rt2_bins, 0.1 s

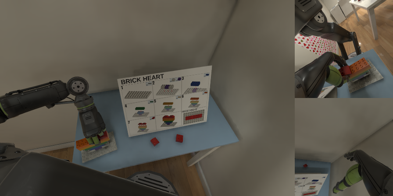R 585 -109 549, -1 0 -100, 100 0 -1, 96, tips 15 -12 123, 21 106 124, 4 106 125, -13 107 122, -28 104 102. L 232 278 116, -4 0 -100, 78 62 -3, 26, tips 16 -26 124, 24 -66 126, 7 -67 125, -10 -43 56, -22 -42 51. Base. Camera 95 20 651, 58 15 -80, 25 -97 0

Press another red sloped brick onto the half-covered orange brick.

0 128 128 128 128 128 128 0 128 128 128 128 128 128 128 128 128 128 128 128 128 128 128 128 128 129 128 128 128 226 127 140 134 129 121 131 128 123 130 128 128 128 128 128 128 128 128 128
